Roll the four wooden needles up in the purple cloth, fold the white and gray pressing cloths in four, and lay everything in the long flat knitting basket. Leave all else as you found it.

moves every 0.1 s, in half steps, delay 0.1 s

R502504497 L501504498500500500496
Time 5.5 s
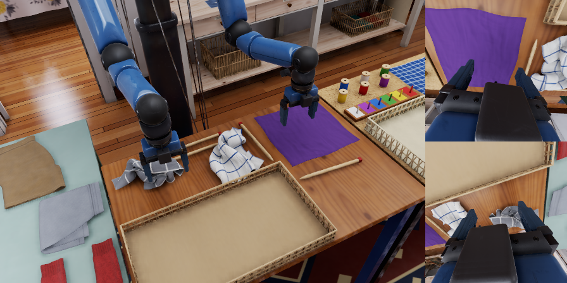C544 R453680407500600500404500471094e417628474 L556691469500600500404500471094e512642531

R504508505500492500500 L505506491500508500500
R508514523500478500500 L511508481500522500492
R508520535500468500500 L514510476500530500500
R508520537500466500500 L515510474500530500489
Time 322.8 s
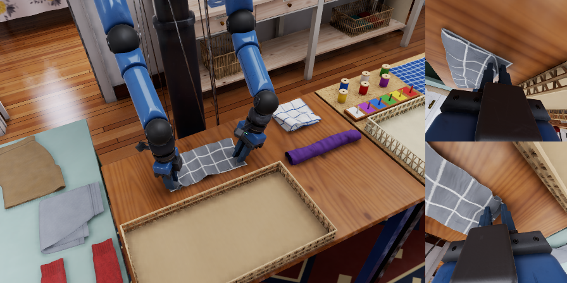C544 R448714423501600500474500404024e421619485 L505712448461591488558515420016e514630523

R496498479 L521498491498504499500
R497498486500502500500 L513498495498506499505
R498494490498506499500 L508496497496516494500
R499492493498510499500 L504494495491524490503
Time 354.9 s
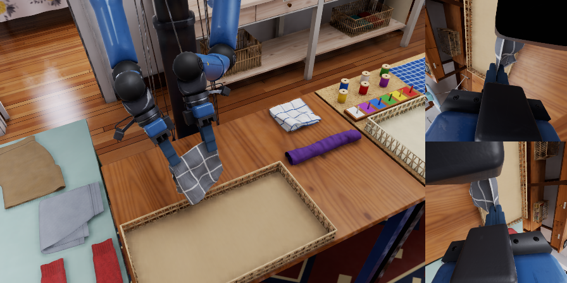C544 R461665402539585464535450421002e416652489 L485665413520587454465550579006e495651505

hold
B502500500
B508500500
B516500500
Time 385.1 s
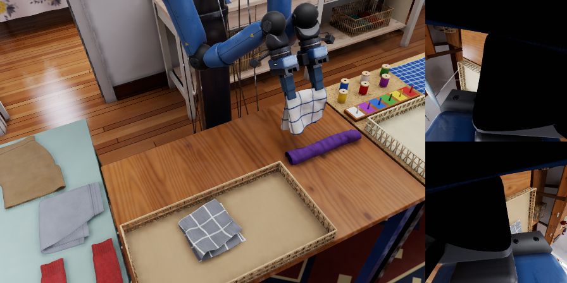C544 R543665461523586455534450420005e472659518 L567666471520587454466550580004e549662560

B521444499
B521445499
B519450499
B516457499
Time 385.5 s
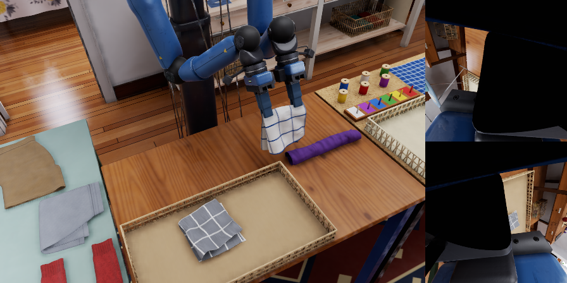C544 R521666440523587456534450420005e453659500 L545666451520587454466550580004e530662542

B512466499
B508477499
B504490500
hold
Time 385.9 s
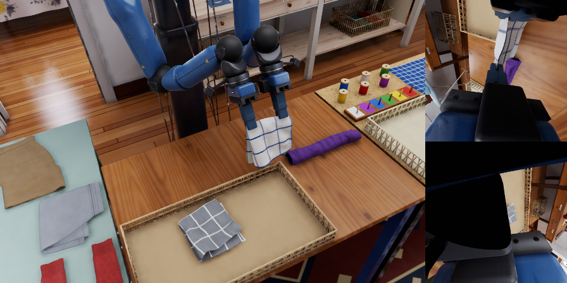C544 R514666434523587456533450420005e444659492 L538666444520587455467550580004e521662534

hold
hold
hold
hold
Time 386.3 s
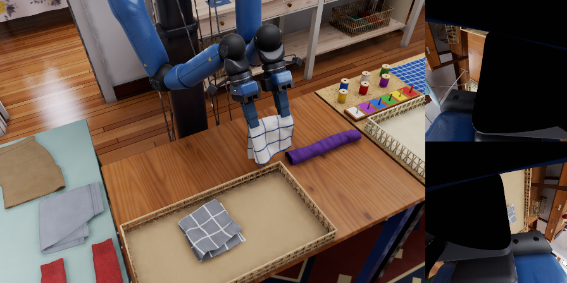C544 R516665435523586455534450420005e445659492 L540666446519587454466550580004e522662534

hold
hold
hold
hold
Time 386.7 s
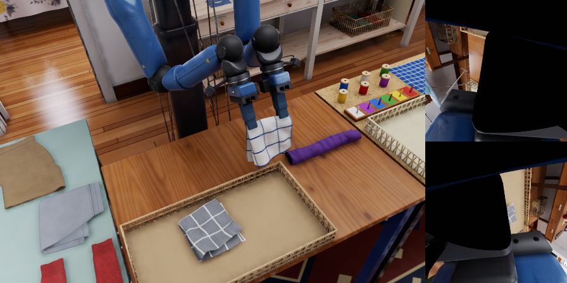C544 R515665435523587455534450420005e444659492 L539666445520587454466550580004e522662534

hold
hold
hold
hold
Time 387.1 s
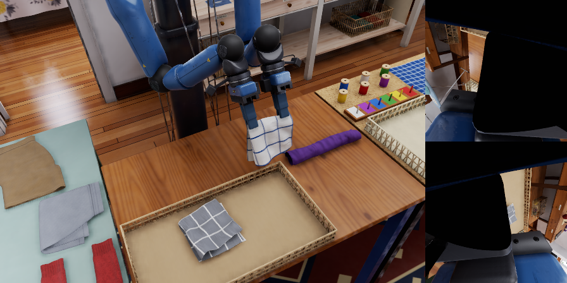C544 R515665435523587455534450420005e445659492 L539666445520587454466550580004e522662534

hold
hold
hold
hold
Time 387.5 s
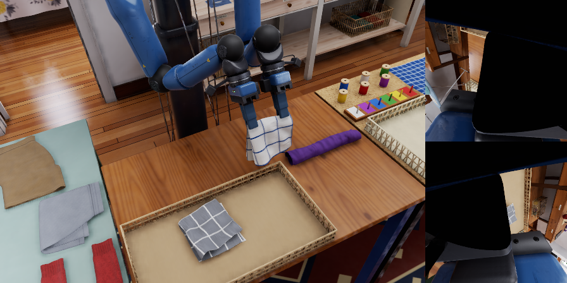C544 R515665435523586455534450420005e445659492 L539666445520587454466550580004e522662534

hold
hold
R492502467498500499500 L491502469498500499500
R483502438 L483500438
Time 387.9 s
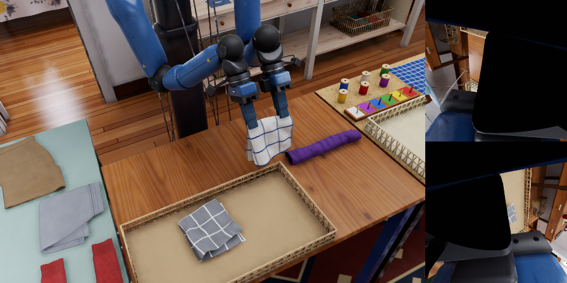C544 R514665432523586455534449421005e444659491 L538665443520586454466551579004e522662532

R480502429498500499500 L480502426498500499500
R483504428496500499500 L483504428496500499500
R486502431496500499500 L486504431496500499500
R493500435496498499500 L493502435496500499500
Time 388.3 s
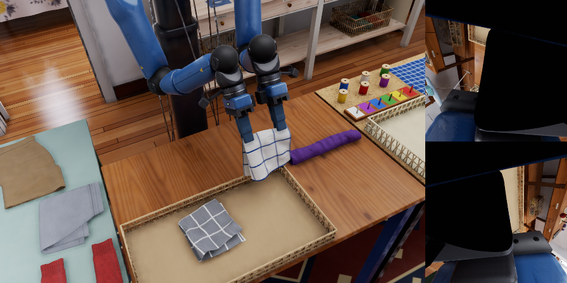C544 R510665417524585453533448421005e445657485 L534665427521585452467552578004e521659520

R500502438496498499500 L499500440496500499500
R507504439496500499500 L505502439496500499500
R512504439497500498500 L510504438496500499500
R516506440497500498500 L515506439495500496500
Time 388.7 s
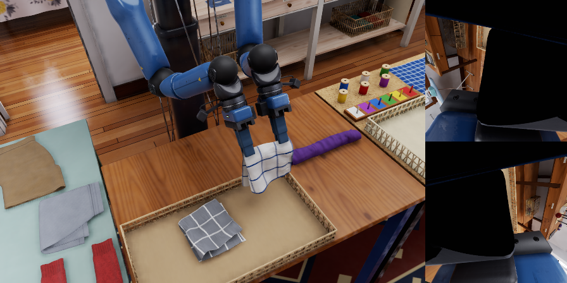C544 R511665404525584451533445423005e448655479 L535665414521584450467555577004e521655511

R516508440494500498500 L516508440495500496500
R518510441494500498500 L518510441496500499500
R518512441 L518514441496500499500
R517514443497500498500 L517516443494500498500
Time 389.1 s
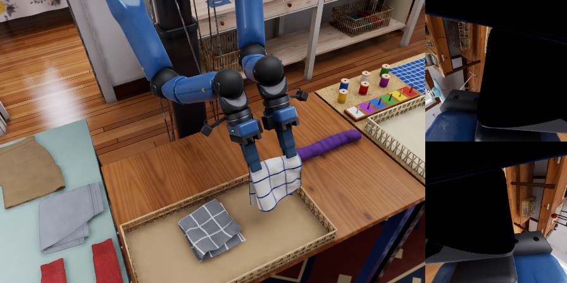C544 R514667391526582449533443425004e451651472 L538667401522582447468557575004e523651503

R517516446494500498500 L517516446494500498500
R516516447494500498500 L516514447495500496500
R517518453497500498500 L515516452497500498500
R519518454497500498500 L516518455497500498500
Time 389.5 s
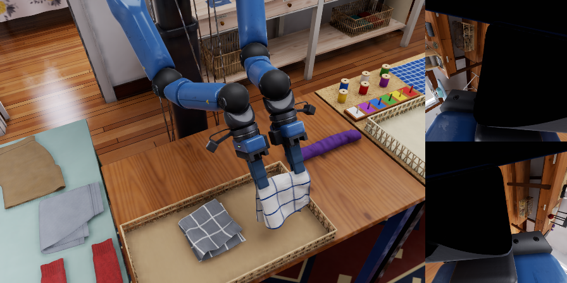C544 R518670380527580446532440427004e454647467 L542669390524580445468560573004e524647497

R519520454496500499500 L519520454496500499500
R520522455496500499500 L520524455496500499500
R521524458497500498500 L519524457
R517524463497500498500 L517524460497500498500
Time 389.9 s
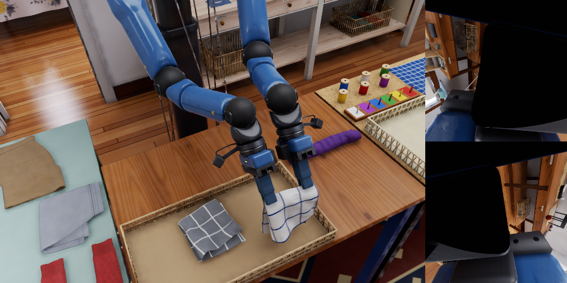C544 R522674370528578444531438428004e457643461 L546674380525578442469563572004e525642491

R515524469496500499500 L514524468497500498500
R513524475496500499500 L510524475497500498500
R511524481 L507524480
R509522484 L506524485
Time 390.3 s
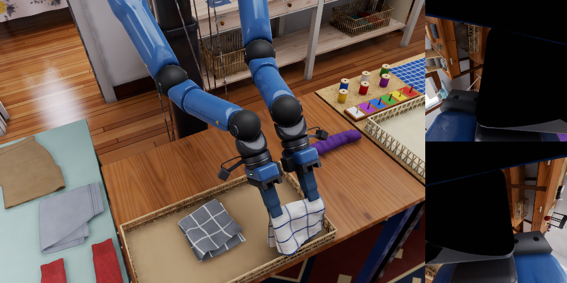C544 R524678366528577442531436430004e459640459 L548678376526577441470564570004e526640487

R507522487 L505524486
R505524489 L505524486
R505524489 L504522488
R504520491 L503520490
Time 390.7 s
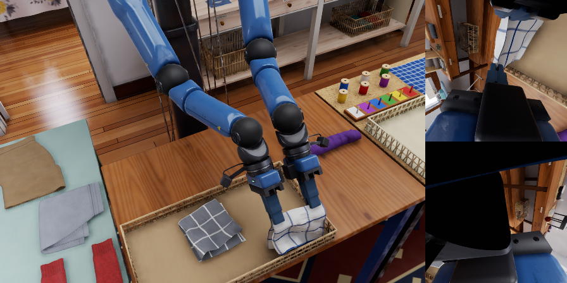C544 R525682364528577443531436430004e460639457 L549682375526577441470564570004e527638486

R502516497 L501518496
R500516503 L499516502
R499516509 L497516508
R496514512 L495514511
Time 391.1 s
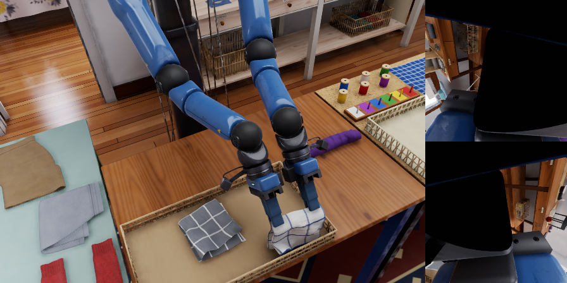C544 R524685365528577442531436430004e459640458 L549685376526577441470564570004e527639487

R495514514 L493512513
R496512512 L493512513
R495512514 L493512513
R495512514 L493512513
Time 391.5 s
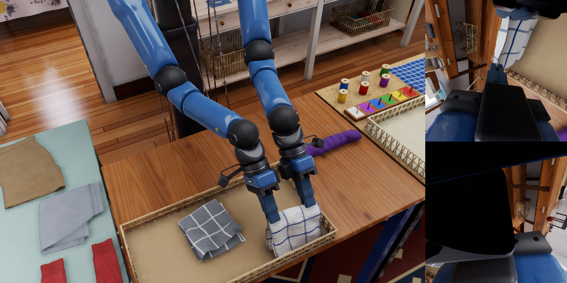C544 R523686369528577442531436430004e457643462 L547686380526577441470564570004e526643491

R495510514 L493510513
R494510515 L492510514
R494510515 L491510516
R494510515 L493510517
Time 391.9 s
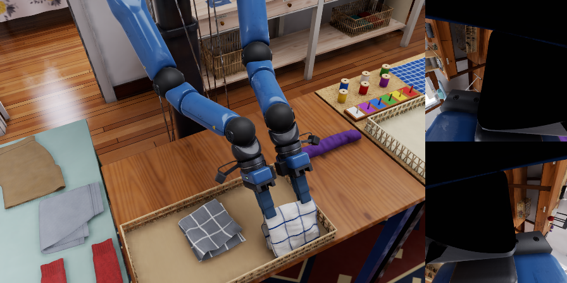C544 R521688374528577442531436430004e454647466 L545688385526577441470564570004e524646495

R493510517 L494510515
R493510517 L493510517
R493510517 L491510516
R493510517 L491510516
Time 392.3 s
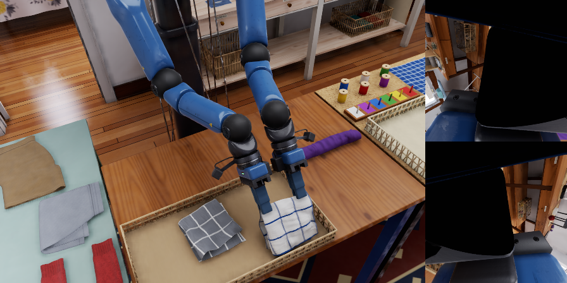C544 R518689379528577442531436430004e452650470 L543689389526577441470564570004e524649500

R493510517 L491510516
R494510515 L493512517
R497510515 L492512514
R497512515 L493512513
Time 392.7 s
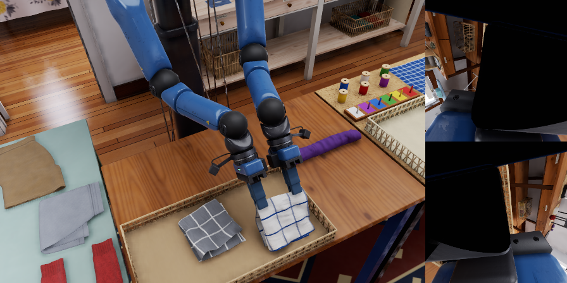C544 R517690382528577442531436430004e449652473 L541690393526577441470564570004e523652504

R495512514503500500500 L493512513502500501500
R493514513 L495512511
R495514511 L495514511502500501500
R497514510502500501500 L496514509
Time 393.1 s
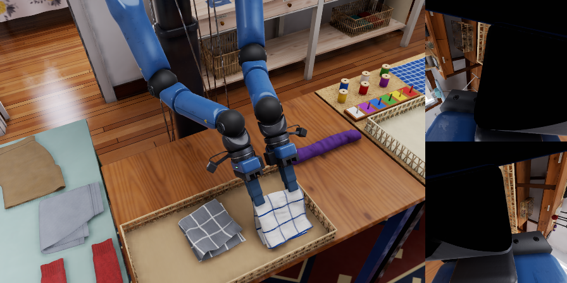C544 R515692386528577444531437429004e447654476 L539692397525577442469563571004e522653507

R499510504 L498510503
L500506500
hold
hold
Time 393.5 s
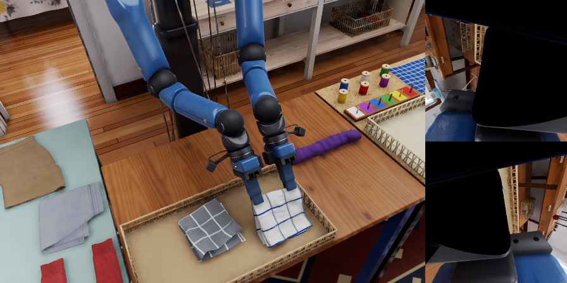C544 R515693387528578444531437428004e447654477 L539692397525577442469563571004e522654508

hold
hold
L501506496
R501506496 L500506493
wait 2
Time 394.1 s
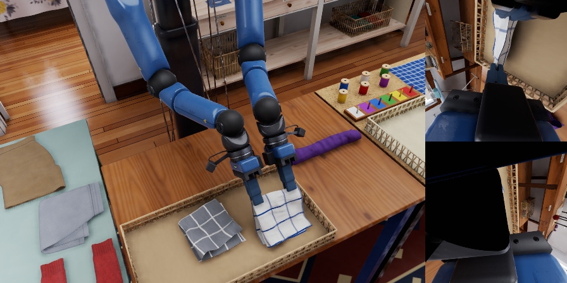C544 R515693387528578444531437428004e447654476 L539693397525577442469563571004e522654508

hold
R499510504 L498510506502500501500
R496516512 L495516514
R494518515502500501500 L492518514502500501500
R494518515 L492518514503500500500
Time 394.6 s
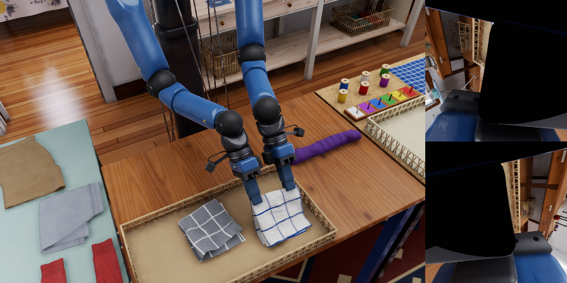C544 R514694389528578444531438428004e445655478 L538694399524578443469562572004e522655510

R494520515502500501500 L492520514503500500500
R494520515502500501500 L492520514502500501500
R495520514503500502500 L493518513502500501500
R497520515 L493520513502500501500
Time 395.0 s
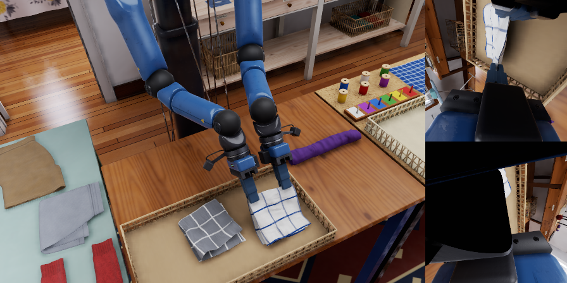C544 R512698393527579445531439427004e443657481 L536697403524579444468561573004e521656513

R495520516504500501500 L494522515503500502500
R494520515504500501500 L494522515504500501500
R492522514504500501500 L493522513504500501500
R494524515503500502500 L493522513505500504500
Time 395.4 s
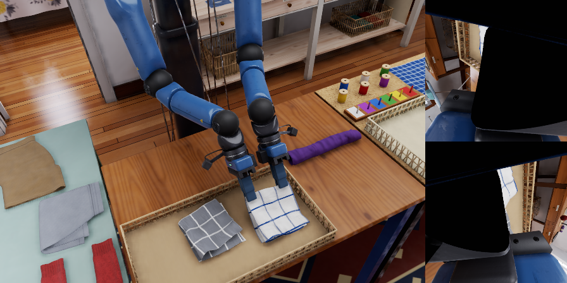C544 R511701397526581448532441426004e442658483 L535701407524581446468559574004e521657516

R495522514503500502500 L494522515505500504500
R495522514506500502500 L494522515504500501500
R495522514 L493522513504500501500
R493522513503500502500 L493522513504500501500
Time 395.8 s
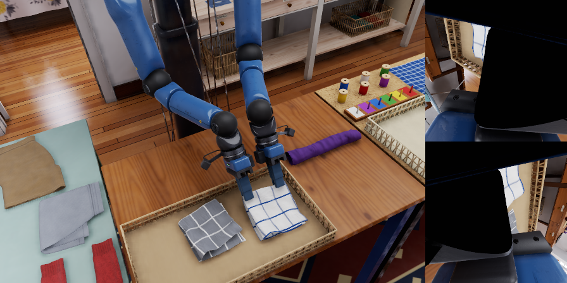C544 R509706401525583450533445423004e440658485 L533706411522583449467556576004e520658518

R493520513505500504500 L493520513506500502500
R495520514506500502500 L495520514506500502500
R495520514506500502500 L495520514505500504500
R495520514506498502500 L493520513505500504500
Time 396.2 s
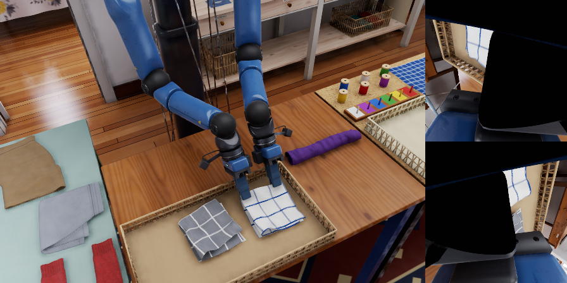C544 R507709404524585454534448421004e439659486 L531709415521585452466552578004e520659520

R495520514506498502500 L493518513506500502500
R495518511506500502500 L495518511506500502500
R498512506 L496512505
R500506500502500501500
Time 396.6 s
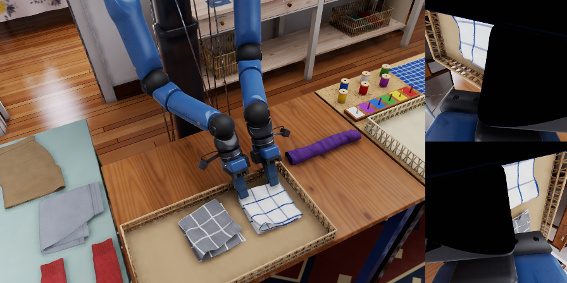C544 R506712407523587457535451420004e438659487 L530712417519587455465549580004e520659521

hold
R502504497 L501506498
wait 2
R501504498500500500510 L500504497502500501510
R501504498500500500503 L500504497502500501504
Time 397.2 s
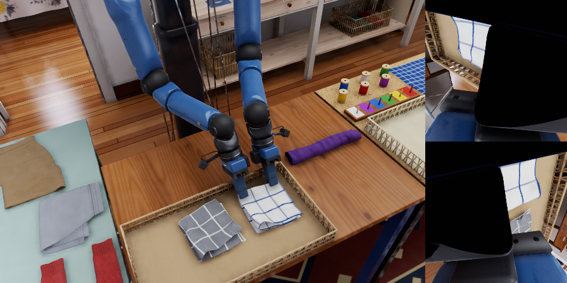C544 R506712407523588457535452420004e439659487 L530712418519587455465549580004e520659521

R501504498500500500507 L501504498500500500508
hold
R501502498 L500504497
hold
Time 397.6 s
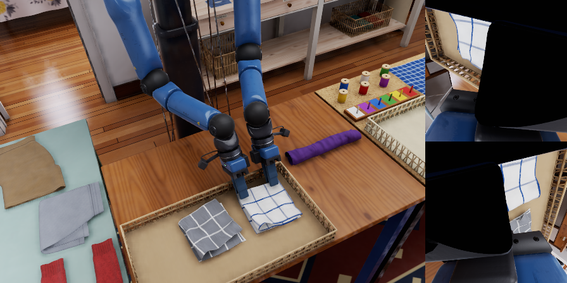C544 R506712408523587457535452420011e438659487 L530712418519587455465549580006e520659521

hold
hold
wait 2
R502504497500500500505 L501504498500500500505
hold
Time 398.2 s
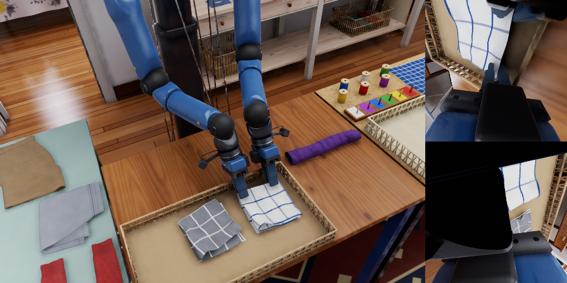C544 R506712408523587457535452420011e438659487 L530712418519587455465549580017e520659521

R501504498
hold
R501504498500500500505 L500504497500500500505
L500502497
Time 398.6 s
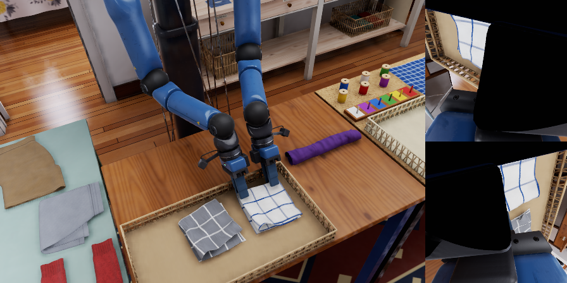C544 R506712408523587457535452420021e438659488 L530712418519587455465549580022e520659522

hold
hold
R501500498502500501500 L501502498504500501500
R500494500505500504500 L500494500506500502500
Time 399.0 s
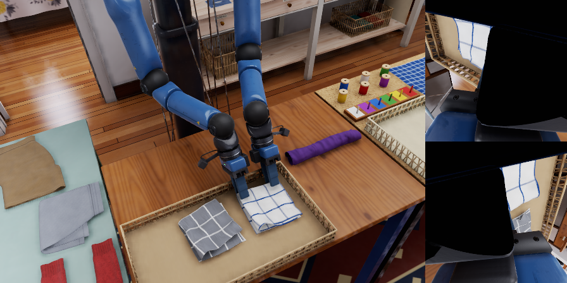C544 R506711408523587457535452420021e438659488 L530711418519587455465548580022e520659521

R500488503508500503503 L500488500508500503500
R500486503508500503500 L500486500508500503500
R500486500508500503500 L498484499508500503500
R500484500508500503500 L497484500508500503500
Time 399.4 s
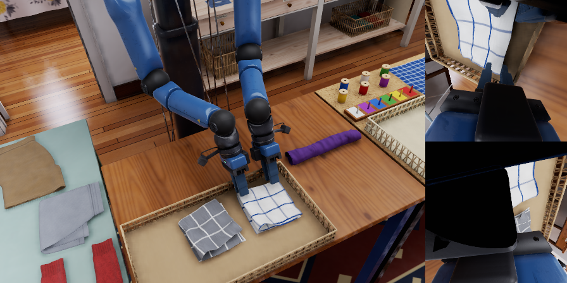C544 R505708409521590461536456417025e440659486 L530708419517590460464543583022e520658519

R500480500508500503500 L499482502508500503500
R500478500508500503500 L500480500506500505500
R500474500508500503500 L500474500505500504504
R500470503 L499468502504500501500
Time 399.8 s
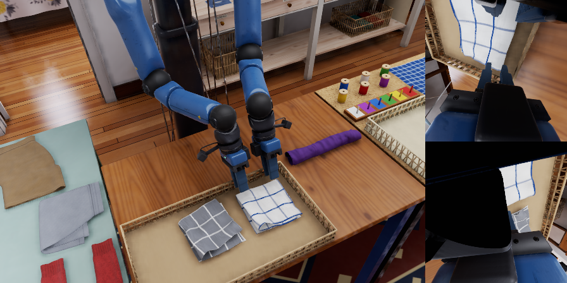C544 R505702409519592467537462415024e441658484 L529702420515592465463538585022e521657517

R500466503503500502503 L499464502504500501506
R499460504503500502500 L498460503
R499452504503500502505 L498454503503500502500
R498450506 L496450505
